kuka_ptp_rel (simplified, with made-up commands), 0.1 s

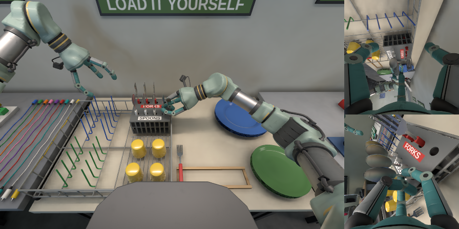R joints 65 27 -64 83 -86 65 -70, 559 36 907, 0 88 -47, -2 -47 -88, 13, tips 0 24 108, 9 4 144, -9 4 144. L joints 87 44 -61 70 -123 122 13, 594 278 1009, 8 -42 -90, 90 42 -11, 109, tips 0 63 146, 54 -31 147, -54 -31 146. Torso joints 294. Base. Head 0 46. Camera 108 1 1330, 69 0 -72, 0 -100 0

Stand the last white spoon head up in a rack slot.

R: GRIP(0.2)
L: GRIP(109.5)
